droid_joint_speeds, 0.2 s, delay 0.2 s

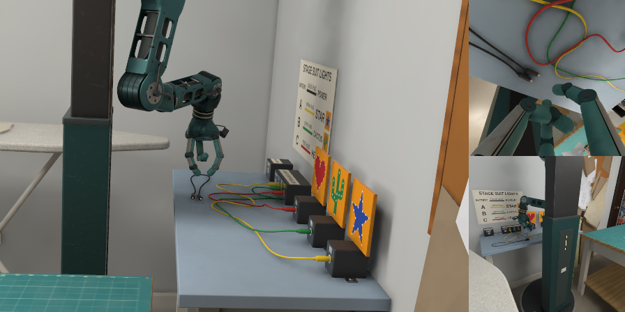R joints -46 -25 123 15 -86 130, 188 93 86, 4 -35 -93, 10 -93 36, 29, tips 0 30 106, 17 10 152, -17 10 152. Torso joints 812. Base. Camera -31 -1554 491, 18 96 -21, 98 -17 7

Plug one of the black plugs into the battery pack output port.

[0.00, 0.00, 0.05, 0.00, -0.05, 0.02, 0.80, 0.000, 0.000, 0.000, 0.000, 0.000, 0.000, 0.000, 0.000, 0.000, -0.100, 0.000, 0.000, 0.00]
